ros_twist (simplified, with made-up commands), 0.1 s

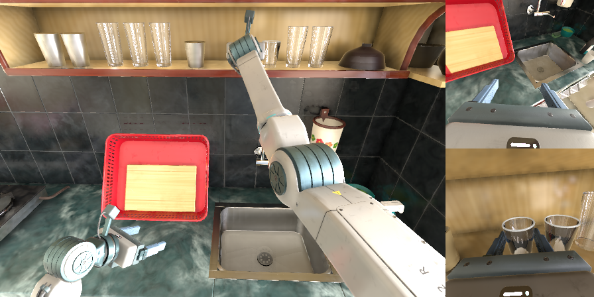R 988 -48 874, 99 -7 -7, -7 -100 1, 57. L 573 226 434, 71 -40 -57, -50 -87 0, 92. Head 2 29. Camera 147 4 960, 87 3 -49, 3 -100 0

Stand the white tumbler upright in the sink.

right_twist: {linear: {x: 0.000, y: 0.000, z: 0.000}, angular: {x: 0.00, y: 0.00, z: 0.00}}
right_gripper: {position: 0.054}
left_twist: {linear: {x: 0.000, y: 0.000, z: 0.000}, angular: {x: 0.00, y: 0.00, z: 0.00}}
left_gripper: {position: 0.092}
head: {pan: 0.00, tilt: 0.00}
